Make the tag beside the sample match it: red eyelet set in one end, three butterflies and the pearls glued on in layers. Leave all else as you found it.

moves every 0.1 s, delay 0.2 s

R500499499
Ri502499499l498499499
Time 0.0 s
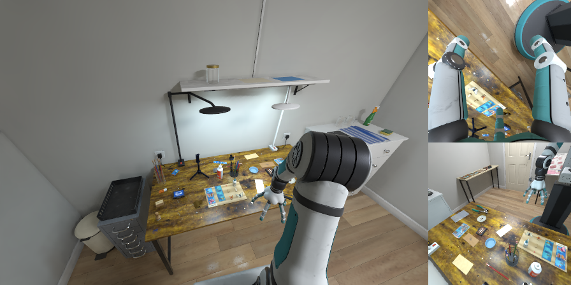C534 R577685362500600500402500481158t500410647i586472647m553573647r447573647l414472647e555546299

Ri510497495l490497495
Ri519494490l481494490
Ri518494489l482494489
Ri517495487l483495487
hold
Ri509497492l491497492
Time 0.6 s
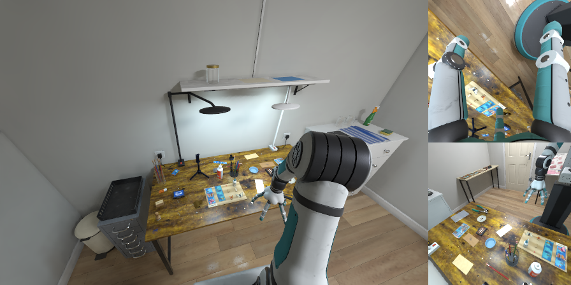C534 R577685362500600500402500481158t500410647i605466636m553573647r447573647l395466636e554546299

hold
Ri504498496l496498496
R503500500500504500500t500504500m498497500r502497500
R508500502500510500500t500507500m496494500r504494500
R514499504500519500500t500510500m494492500r506492500
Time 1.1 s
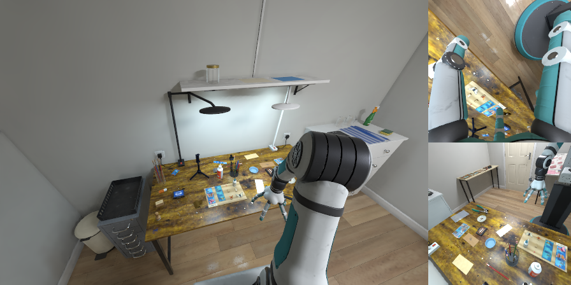C534 R578685362500600500401500483158t500411647i612463630m552572647r448572647l388463630e555546299

R520499505500528500500t500510500m494492500r506492500
R524499506500532500500t500508500m494492500r506492500
R524499507501533500500t500506500m494492500r506492500
R524500507500534500500t500505500m494491500r506491500
R524500507500534500500t500506500m494491500r506491500
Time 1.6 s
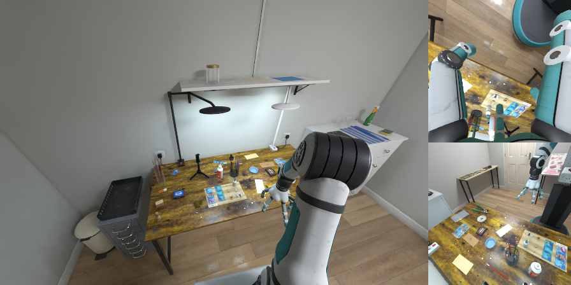C534 R589685366500600500408500539128t500427647i612463629m542558647r458558647l388463629e559549302

R524499507500533499500t500507500m494491500r506491500
R524499507500533499500t500507500m493491500r507491500
R524499507500534500500t500508500m493491500r507491500
R524499507500534500500t500508500m493491500r507491500
R524499506500533499500t500508500m493491500r507491500
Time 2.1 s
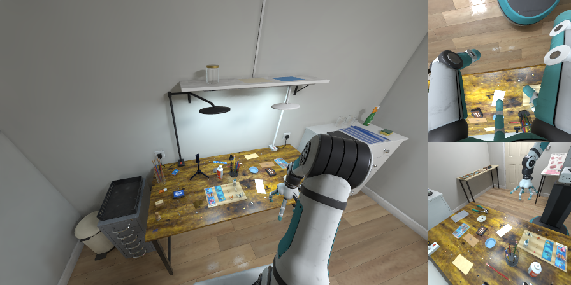C534 R601685370500600500444500583101t500436647i612463629m533545647r467545647l388463629e565552305

R523499506501533499500t500508500m493491500r507491500
R520499505501528500500t500509500m493490500r507490500
R515499504500521500500t500510500m493490500r507490500
R509499502500513500500t500510500m493490500r507490500
Rt500510499m493491499r507491499
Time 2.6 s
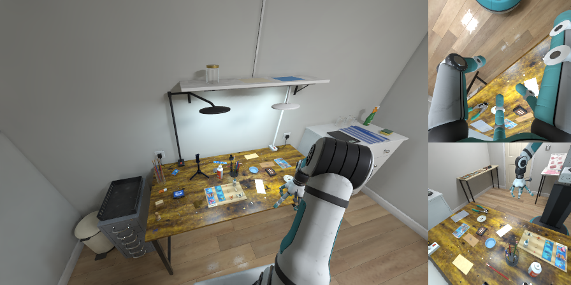C534 R612685373500600500494500600069t500450647i612463629m523531647r477531647l388463629e571556308

Rt500511499m496495499r504495499
R499499499t500511500m497495500r503495500
Rt500511500m498496500r502496500
Rt500511500m498497500r502497500
Rt500504498m497496498r503496498
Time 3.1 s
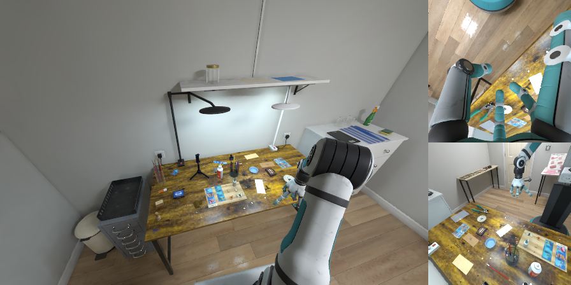C534 R613685374500600500499500600040t500469647i612463629m516521647r484521647l388463629e571557308

R499498498t500512494i496502504m492489494r508489494l504502504
Rt500502500i501500500m500500501r500500501l499500500
Rt500504499i499501501m498498499r502498499l501501501
Rt500511495i498501502m495493495r506493495l502501502
Rt500498502i501500498m503504501r497504501l499500498
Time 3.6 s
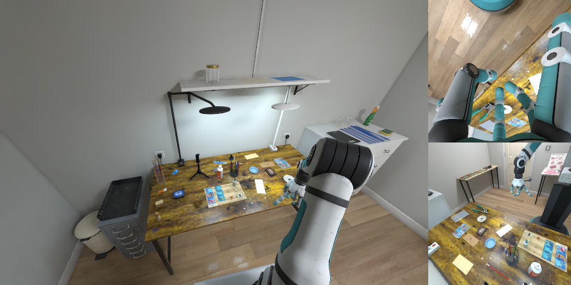C534 R613685373500600500499500600025t500478644i610464632m512516645r488516645l390464632e571556308

B500499500
B502494500
Ri502499498m502503502r498503502l498499498 B506485500
B510474500
B514464500
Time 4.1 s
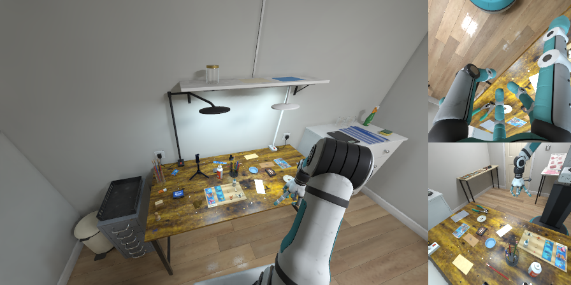C534 R614685374500600500499500600034t500475646i608465633m515520646r485520646l392465633e571556308

Ri504499496l496499496 B517455500
B520448500
B522443500
Ri502499498l498499498 B523440500
B523438501
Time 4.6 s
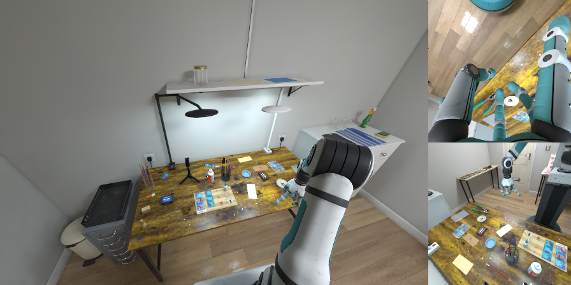C534 R613685373500600500499500600034t500475646i609465633m515520647r485520647l391465633e568556307

B523437501
Ri504499496l496499496 B523439500
B522443500
B520448500
B517455500
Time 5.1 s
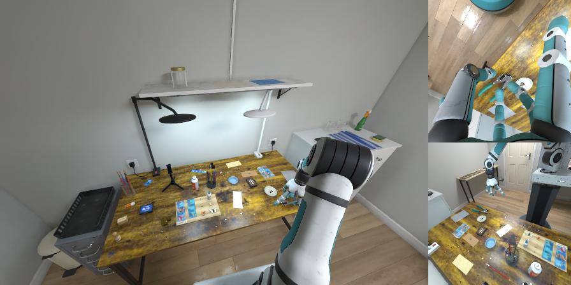C534 R613685373500600500499500600034t500475646i608465633m515520647r485520647l392465633e570556308

Rl494498494 B514463500
B510472500
Rl496499496 B507483500
Rl496499496 B503493500
hold
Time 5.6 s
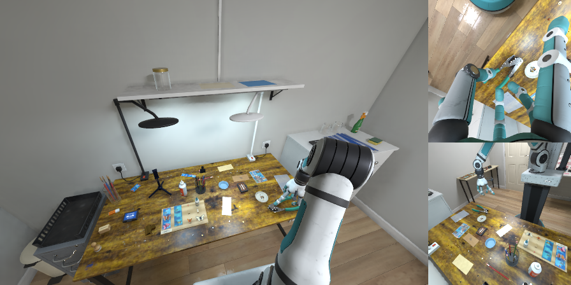C534 R612685373500600500499500600034t500475646i608465633m515520647r485520647l390465632e569556307

Rl496498496
hold
hold
hold
hold
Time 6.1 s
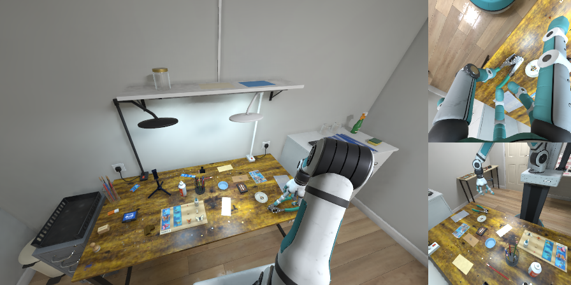C534 R613685373500600500499500600034t500475646i608465633m515520647r485520647l388464630e571556308

hold
R500497503499508499500
R500495508498518499500
R500496514498529498500
R500498518497536497500
R500500520497540496500
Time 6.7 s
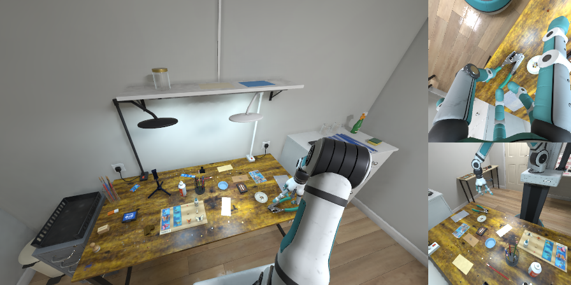C534 R613684376501600498517502599034t500475646i608465633m515520647r485520647l388463630e571558311

R500502520497540495500
R500503520498540495500
R500504520498541494500
R501505519499541493500
R501506519499540492500
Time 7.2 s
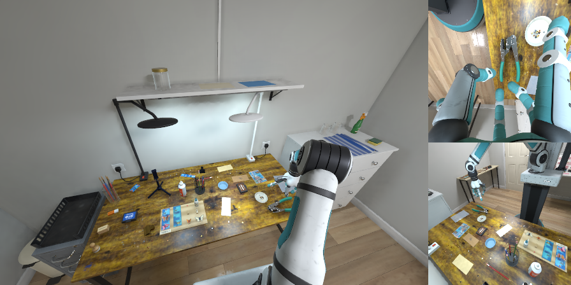C534 R613686388505599489584502555034t500475646i608465633m515520647r485520647l388463630e571566320

R500507519499540492500
R500508519499540492500
R500510519500540491500
R501511519500539490500
R501514518501539489500
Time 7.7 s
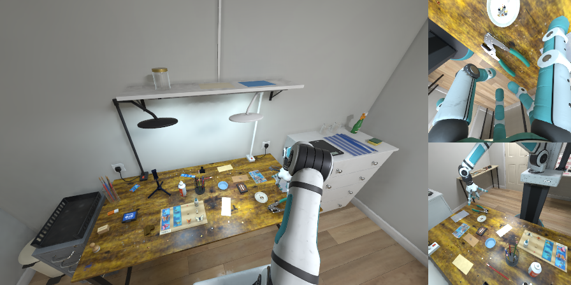C534 R614690399509598481598487483034t500475646i608465633m515520647r485520647l388463630e572578330

R501517518501539489500
R502524516501538488500
R503531514501536488500
R502532509502527491500
R502527504502517494500
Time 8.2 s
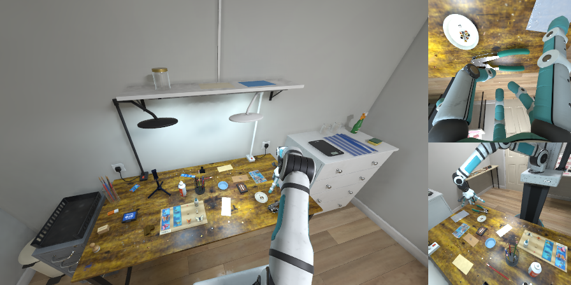C534 R615700407513596474564472429034t500475646i608465633m515520647r485520647l388463630e573597339

R501514500501508497500
R499504499
R499499499
hold
R500500499
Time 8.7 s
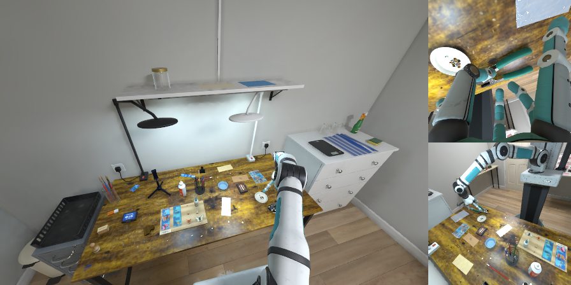C534 R616710409514595472544469416034t500475646i608465633m515520647r485520647l388463630e573605341

R502507496
R504516492
R506526488
R508533486
R507531486500501500500
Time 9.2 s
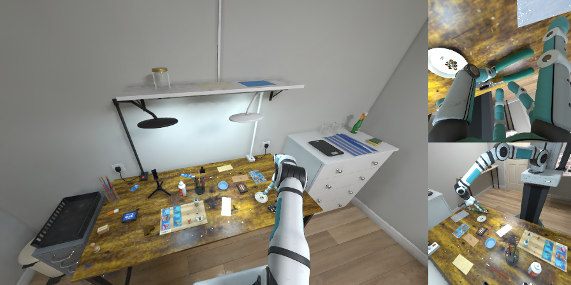C534 R618716407514595472544469416034t500475646i608465633m515520647r486520647l388463630e574607342

R505524489
R503518493
R502514494t500501500m499498500r501498500l499500499
R501510496t500502499m498498499r501498499
R501507497t500511495i502499498m494492495r506492495l501501501
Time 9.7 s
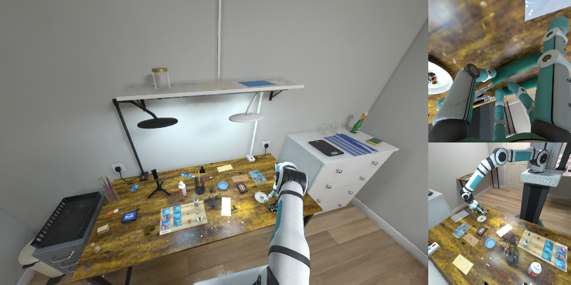C534 R620730402514595472544469416033t500475646i608465633m514520647r486520647l388463630e577613342

Rt500502500i505498496m499499500r501499500l498500498
Rt500504498i503499497m497496498r503496498l499500499
Rt500509495i499500500m495492496r506492496l501500501
Rt500519488i494502505m489485490r511485490l504501503
Rt500522485i494502505m488484487r512484487l505501504
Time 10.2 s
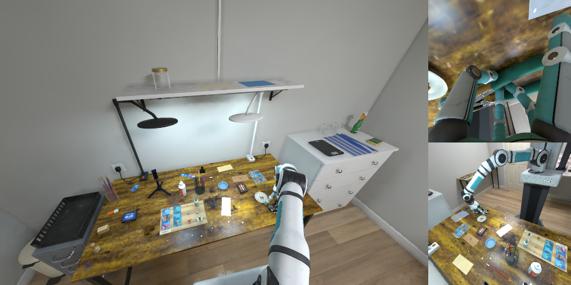C534 R621732401514595472544469416014t500484642i609465632m509512643r492512643l392465633e577615342

Ri494502505m490485488r510485489l506502504
Ri494502504m490484489l506502505
Ri494502504l506502504
Rt500520486i494502504l506502504
Ri493502504m491484488r509485488l504501502
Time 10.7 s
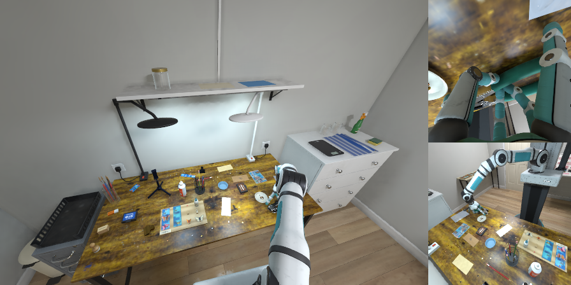C534 R621732401514595472544469416011t500486642i600468639m507511643r493511642l401468640e577615342

Ri493502504l504501502
R499499498501500500500i494502503l504501502
R499496498504500500500i495502503l504502502
R500493497508500501500l504502502
R500489497513500502500
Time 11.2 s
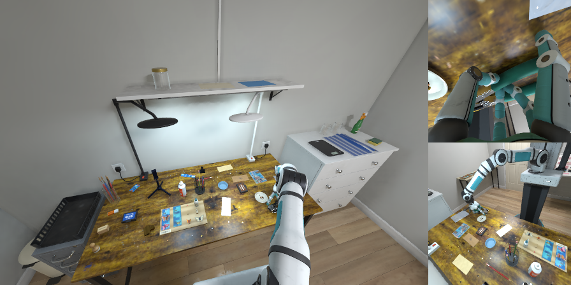C534 R621732401514596475544471415011t500485642i591470644m507511643r493511642l406469643e577612341

R500487497517500503500r509484489l503501501
R500486497519499503500
R500487496520499503500
R500486496519499503500
R500487495518500504500m491483487
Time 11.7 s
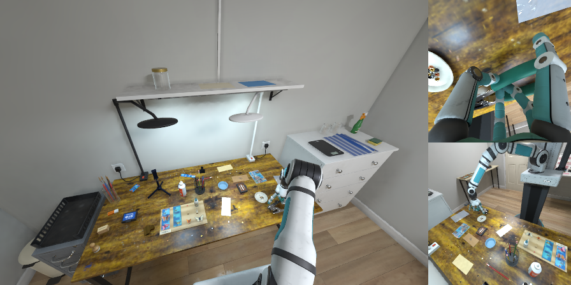C534 R621726401509599509546504411011t500486642i590471645m507511643r493511643l411471645e580592334

R500489496516500503500
R500492496513499502500
R500493496511499502500
R500494496510500502500
R500495496510500502500r508483487
